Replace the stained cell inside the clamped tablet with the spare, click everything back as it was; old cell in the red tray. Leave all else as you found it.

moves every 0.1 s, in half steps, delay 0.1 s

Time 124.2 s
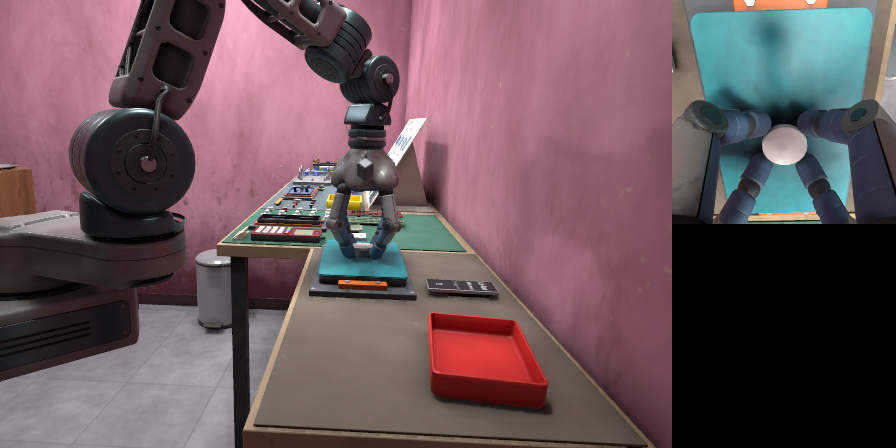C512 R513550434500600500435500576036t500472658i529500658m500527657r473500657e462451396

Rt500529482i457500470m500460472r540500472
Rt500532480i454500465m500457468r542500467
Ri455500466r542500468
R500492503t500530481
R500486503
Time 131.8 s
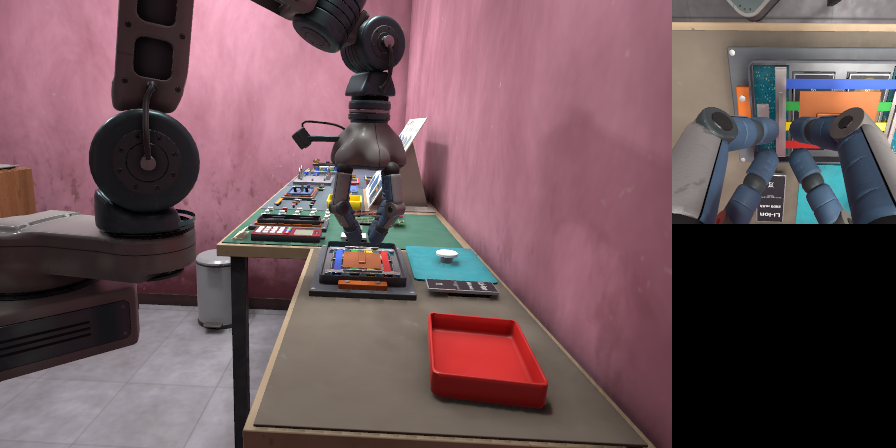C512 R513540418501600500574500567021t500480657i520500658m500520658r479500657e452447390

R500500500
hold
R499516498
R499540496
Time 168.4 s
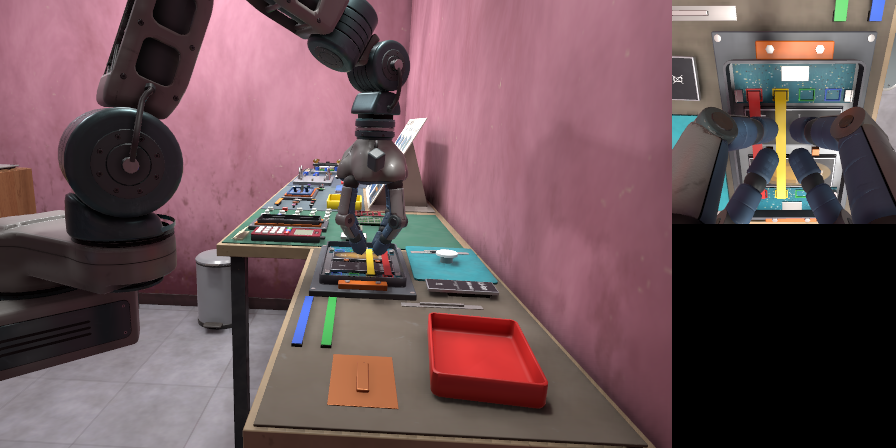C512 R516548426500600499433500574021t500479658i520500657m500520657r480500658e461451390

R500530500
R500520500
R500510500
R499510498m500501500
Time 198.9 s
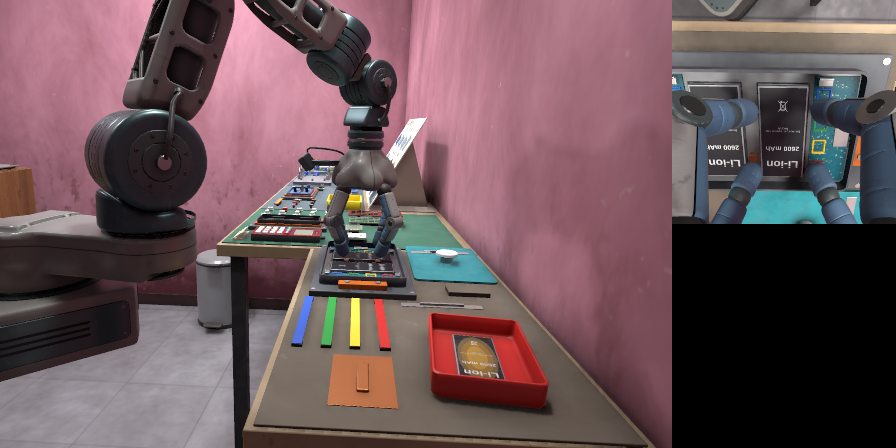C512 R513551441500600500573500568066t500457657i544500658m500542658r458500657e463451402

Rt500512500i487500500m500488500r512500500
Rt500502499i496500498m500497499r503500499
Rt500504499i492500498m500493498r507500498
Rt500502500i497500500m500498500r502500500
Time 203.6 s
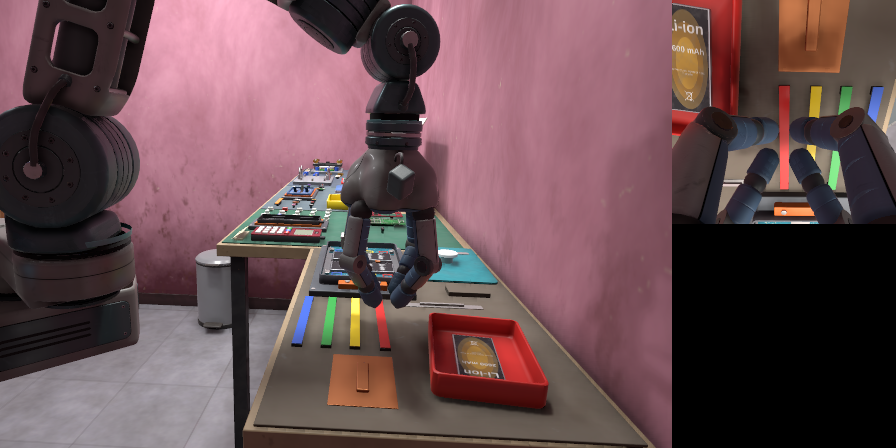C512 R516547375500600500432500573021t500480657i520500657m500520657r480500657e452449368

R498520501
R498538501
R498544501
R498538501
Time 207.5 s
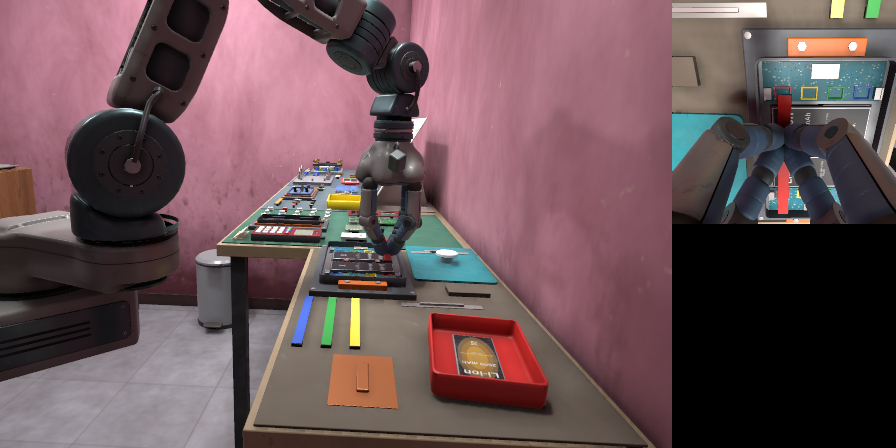C512 R522548426500600499433500574003t500489658i511500659m500511658r489500658e466453393

hold
hold
R499508498
R500514497
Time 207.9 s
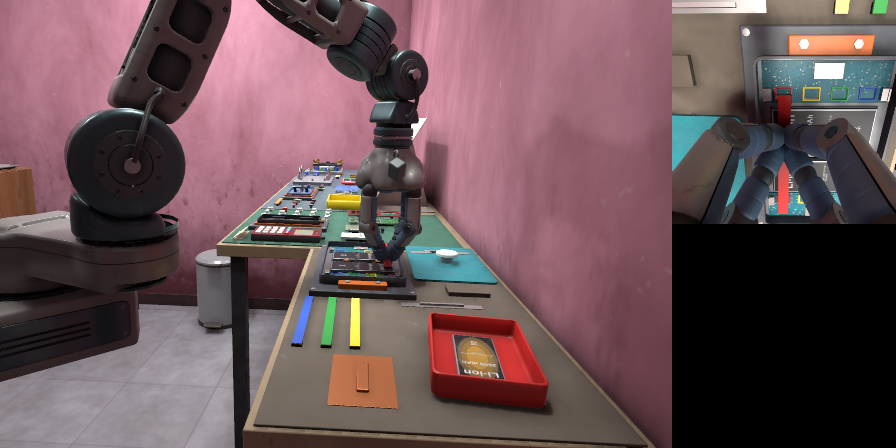C512 R522549426500600500433500574003t500489658i511500659m500511658r489500658e466453393

R502516499500498500500
R502512499
hold
hold
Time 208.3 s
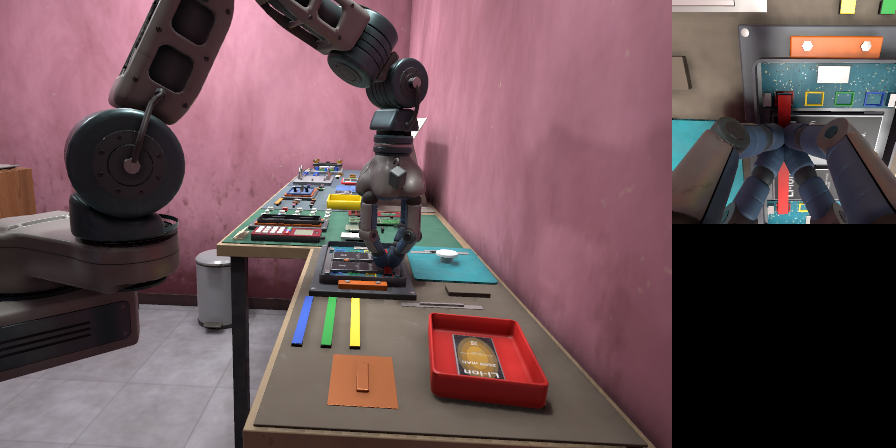C512 R523552426500600500432500574003t500489658i511500659m500511658r489500658e467454393

R500504500
Rr510500495
Rt500503498i494500496m500495496r506500496
Rt500496499i503500498m500503498r497500498
Rt500491500i509500499m500509499r491500499
Rm500509500
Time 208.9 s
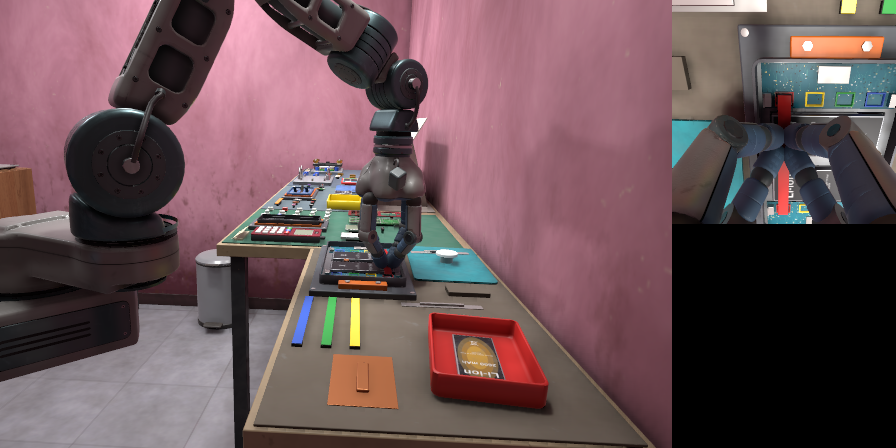C512 R523553426500600500432500574006t500487657i512500657m500513657r487500657e468454393

Ri508500501r492500501
Rt500496500
Rt500496500r497500500
Ri502500500r497500500
Rt500497501
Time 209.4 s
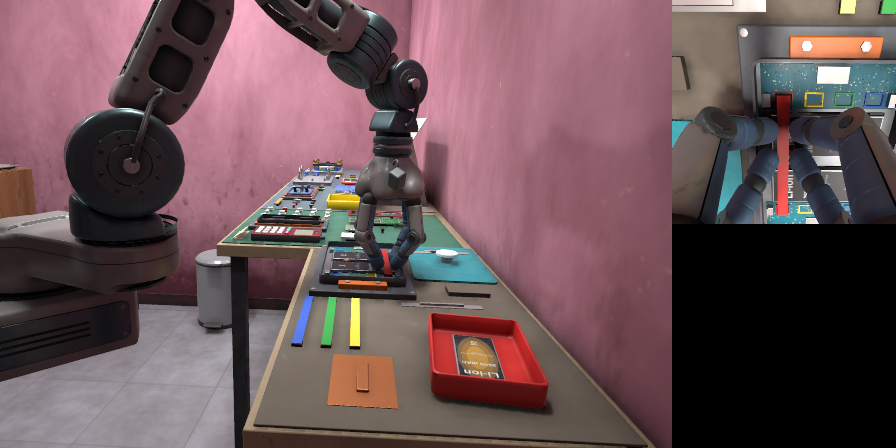C512 R522553426500600500432500574021t500480657i520500657m500520657r480500657e468454394

Rr497500501
Rt500499500i497500499m500497499r502500499
Rt500503499i492500497m500493497r507500498
R502500499
R500492500t500503499r505500498
R498486501t500498501i506500502m500506502r495500502
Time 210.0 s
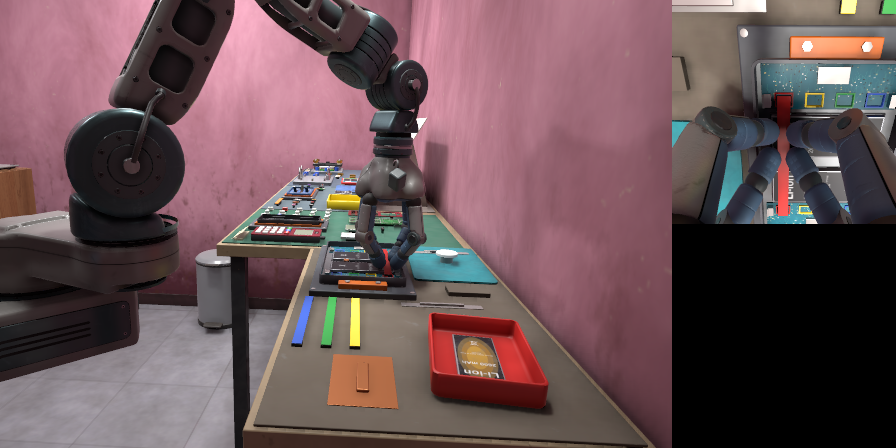C512 R523553426500600500432500574014t500482656i515500655m500515655r484500655e468454393

R494488508t500497502i507500503m500507503
R488492513
R485498516
R486502515
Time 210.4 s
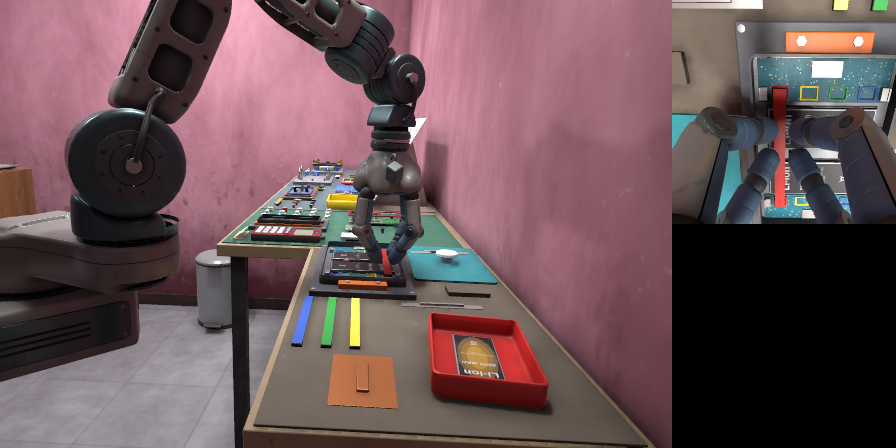C512 R521550427500600500432500574021t500480657i520500657m500519657r480500657e466453393

R491510511
R497514505
R500516500
R500516500
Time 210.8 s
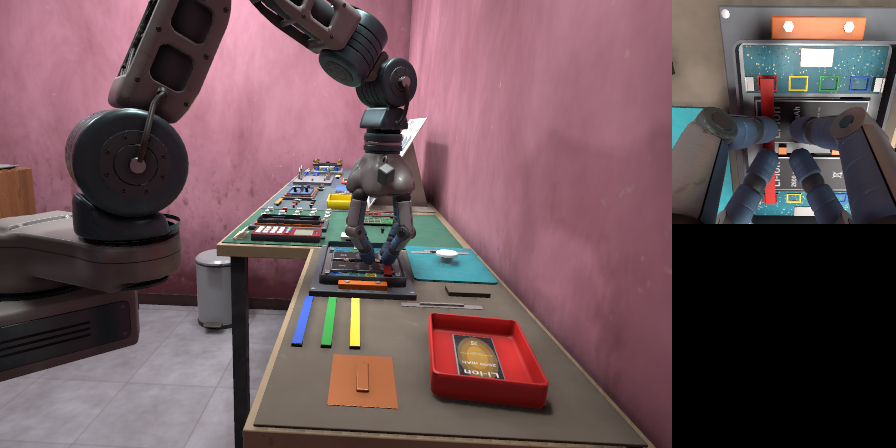C512 R519552429500600499432500574022t500480658i520500657m500520657r480500657e466453395

R500520500
R498524501501500502500
Rr499500501
R498524501t500498501
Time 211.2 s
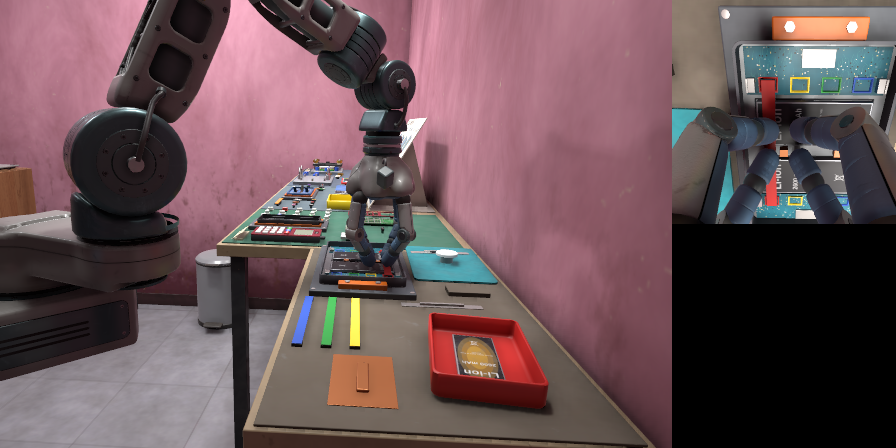C512 R519553429501600500433501574021t500481657i520500657m500520657r480500656e466453395

hold
Rt500498502r499500502
R498520501t500494502i504500501m500503500r495500502
R498500501t500493502r494500502
R497476497i505500501r493500502
R496452480t500494502i502500500r494500502
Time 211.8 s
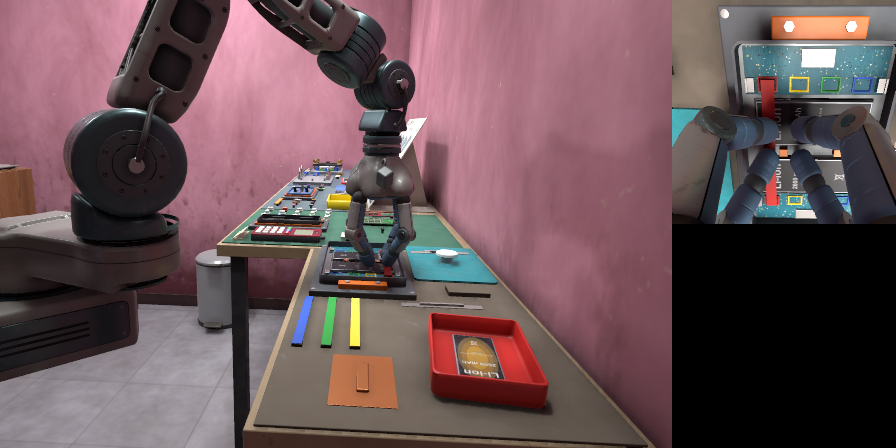C512 R519552429501600500433501574025t500478657i522500657m500522657r479500657e466453395

R489442457t500501500i499500500r501500500
R485464428t500506498i493500498m500495498r508500497
R480488406t500506499i496500500m500497500r505500499
R478498395t500504498i496500498m500496499r506500498e462492438
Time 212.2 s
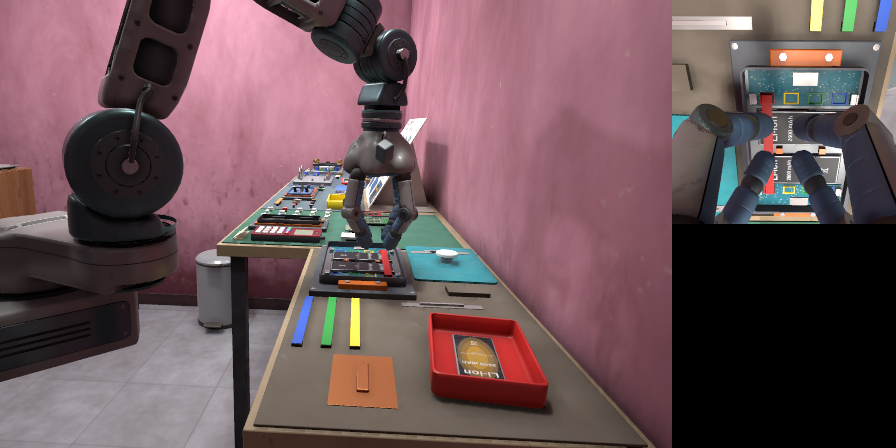C512 R517543421500600500432500574027t500476658i522500657m500522657r477500658e459450387

R477500393t500499500i501500500m500502501r499500500e461494439
R475500392t500500501m500501501r499500501
R477500393498502501500t500500501i501500501r499500501
R475500395
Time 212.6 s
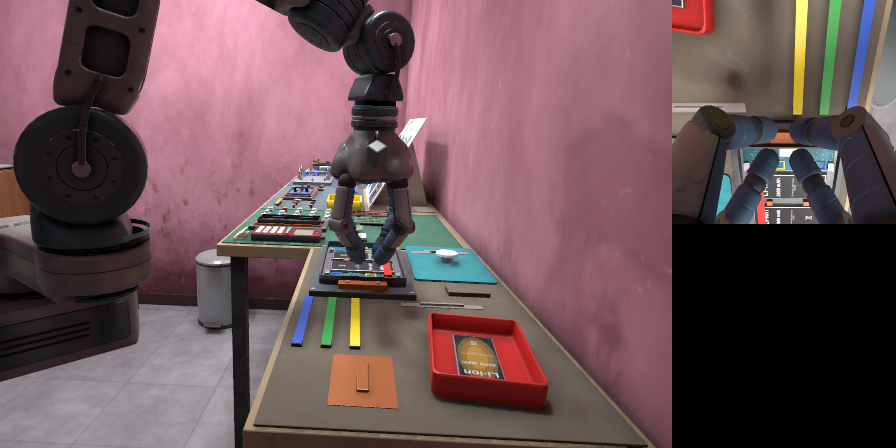C512 R513543398500600501432500574023t500478657i520500657m500521657r480500657e450449374

R478504400
R484516429
R492530460
R497522484
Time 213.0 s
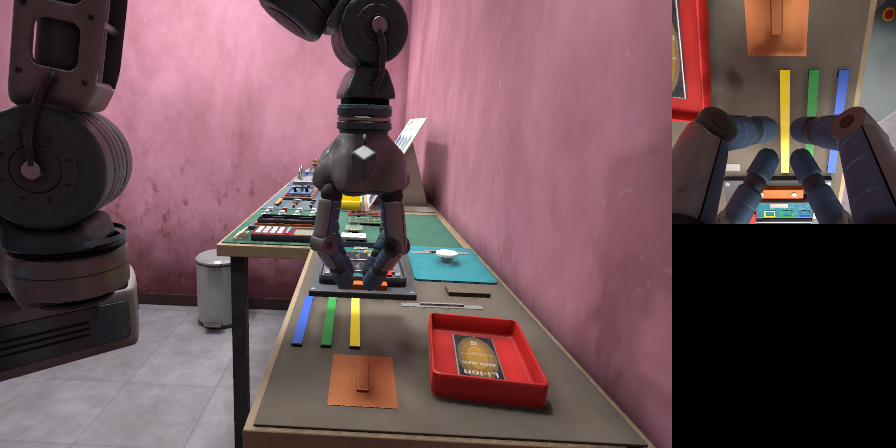C512 R508544378500600500433500574023t500479658i521500657m500521658r480500658e444448367

R499508496
hold
hold
hold
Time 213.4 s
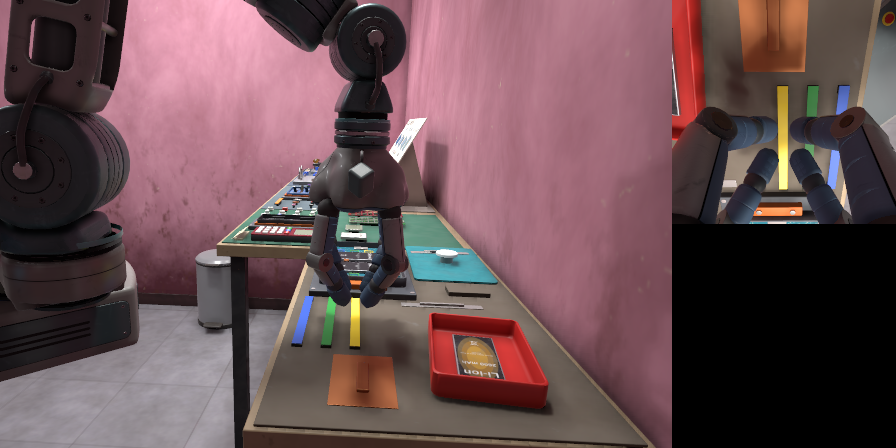C512 R508547376500600500433500574023t500479658i520500657m500521658r480500658e445448366

hold
R501518502
R501538502
R501544502
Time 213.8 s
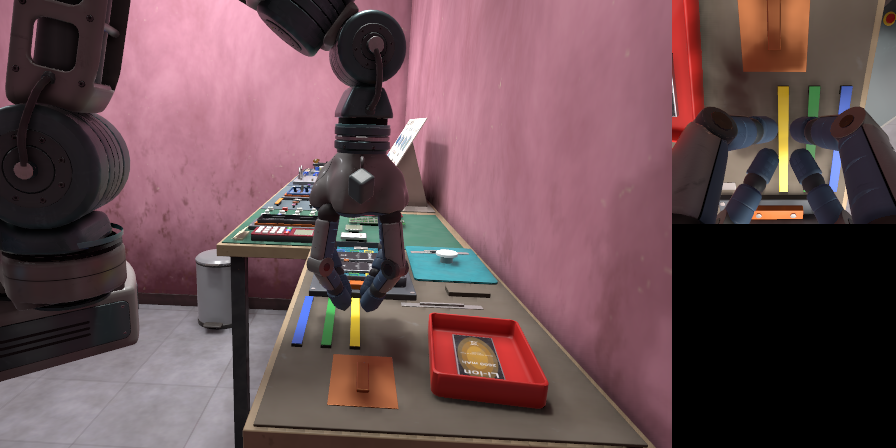C512 R508550376500600500433500574023t500479658i520500657m500521658r480500658e445448367

R500538500
R500524500
R500512500
hold
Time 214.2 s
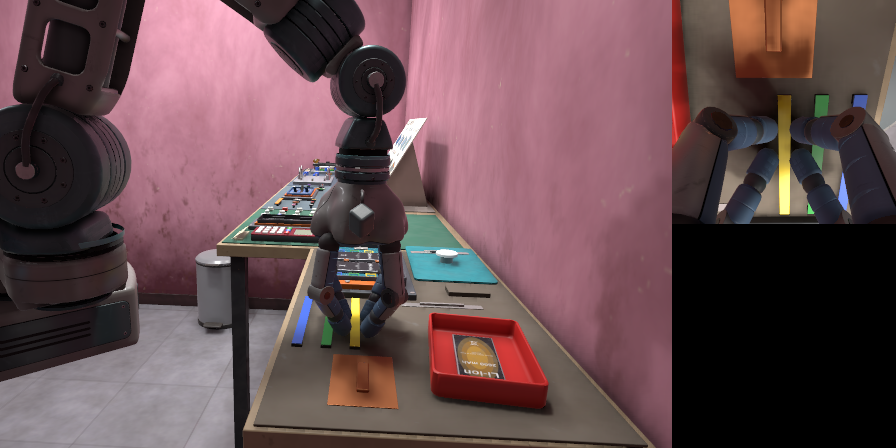C512 R508557376500600500433500574023t500479658i520500657m500521658r480500658e450449367

R498502501
Rt500506500i495500500m500495500r505500500
R500500500
Rt500506500i495500500m500495500r505500500
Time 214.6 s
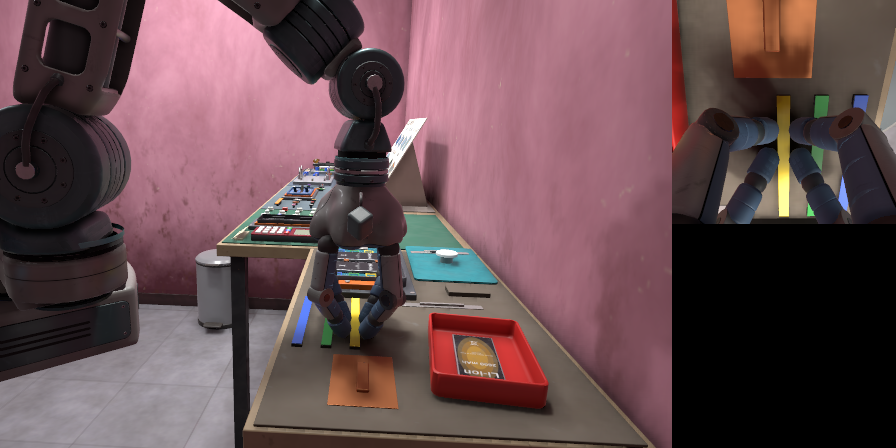C512 R508557376500600500433500574018t500482658i518500657m500519658r482500658e450449367

Rt500506500i495500500m500494500r505500500
Rt500506500i495500500m500494500r505500500
Rt500507500i494500500m500494500r506500500
Rt500507499i494500499m500494499r506500499
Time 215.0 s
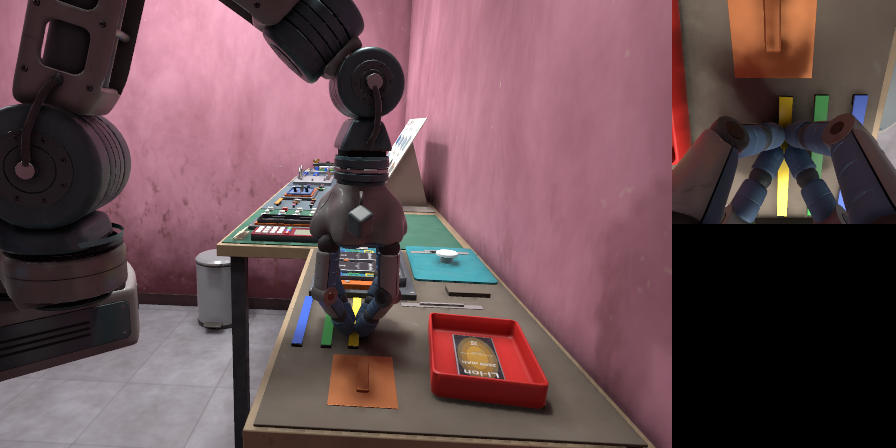C512 R508557376500600500433500574005t500489658i513500658m500513658r487500658e450449367

Ri499500499m500493499r507500499
Rt500505497i495500497m500495497r505500497
Rt500508496i490500495m500491495r509500495
Rt500508495m500490494r510500494
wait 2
R500480500m500491495
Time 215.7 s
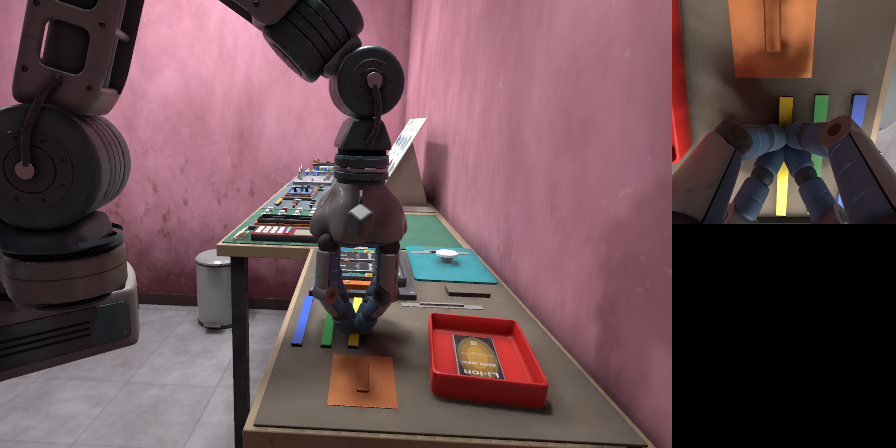C512 R508557376500600500433500574002t500490658i513500658m500511658r489500658e450449367

R500454503
R503436516
R506436534
R511460565
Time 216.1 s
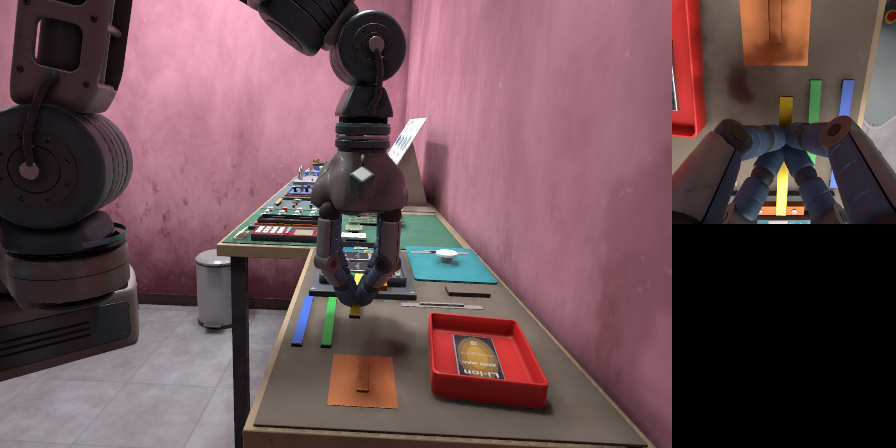C512 R508546378500600500433500574002t500490658i513500658m500511658r489500658e446448367

R515484590
R519498605
R520500609
R519502611
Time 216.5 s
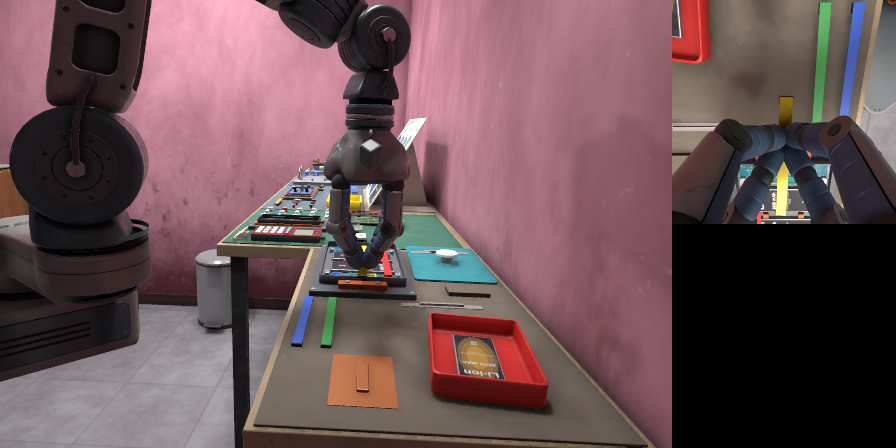C512 R511543397500600500433500574002t500490658i513500658m500511658r489500658e449448374

R516502610
R516504605
R516510592e536512545
R510526560
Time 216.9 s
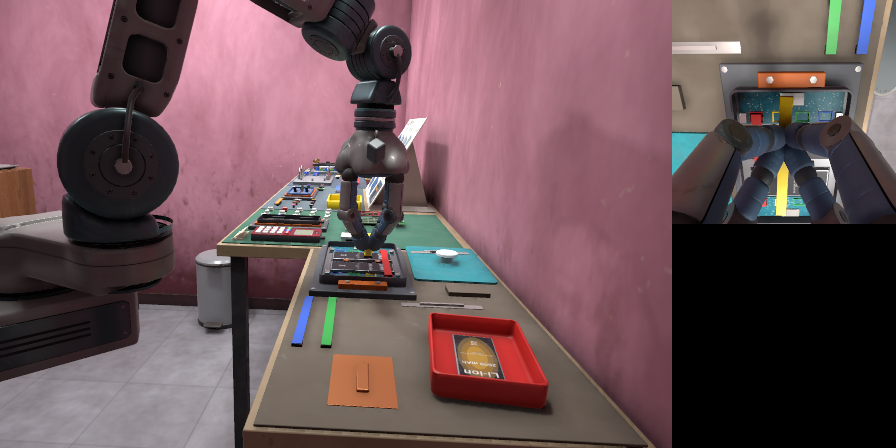C512 R515543421500600499433500574002t500490658i513500658m500511658r489500658e457449386

R504538529
R502528509
R501512502
hold
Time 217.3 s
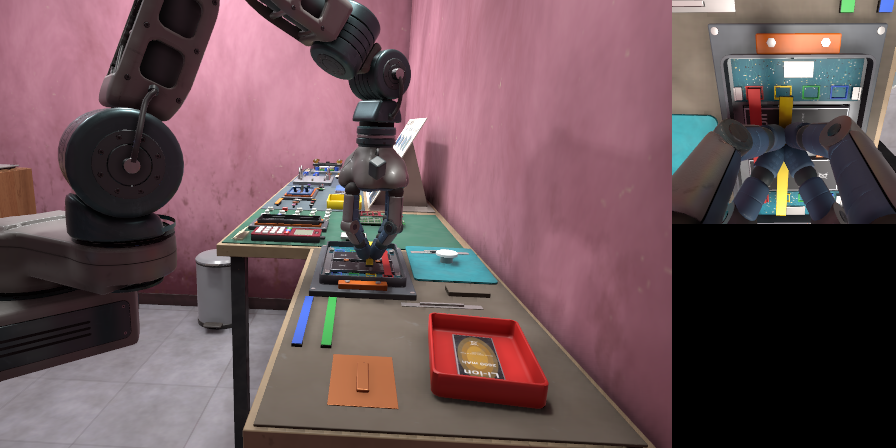C512 R516549427500600499433500574002t500490658i513500658m500511658r489500658e462452391

hold
R499502498500498500500
R500506497500496500500
R500510497500494500500
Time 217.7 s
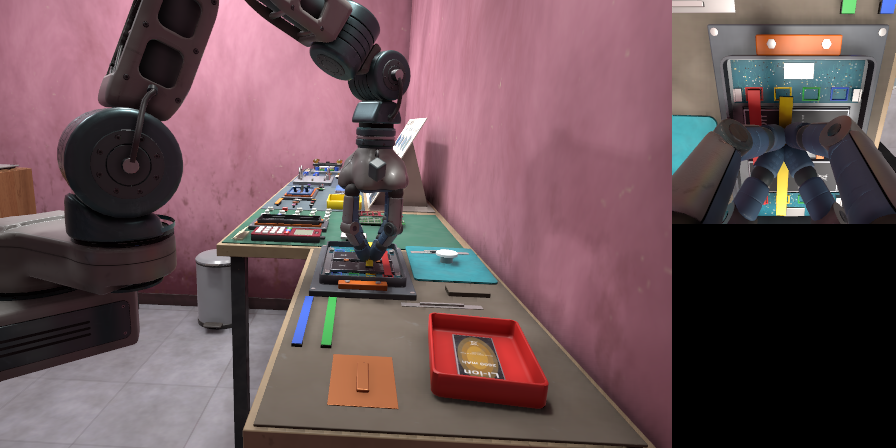C512 R516550426500600500432500574002t500490658i513500658m500511658r489500658e462452391

R502510499
R500510500500498500500
R500510500
hold
